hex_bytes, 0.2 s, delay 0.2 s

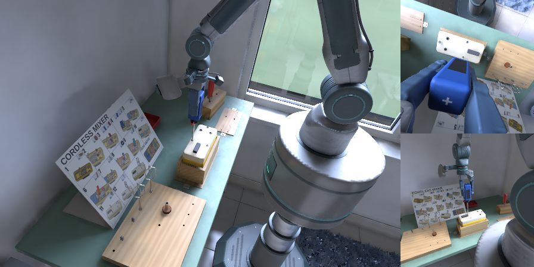R 39 592 788, 1 100 1, -32 1 -95, 41. Base. Camera 1661, 7 66 75, 99 -10 0

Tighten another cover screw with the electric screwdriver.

800801809800800800A63800800800
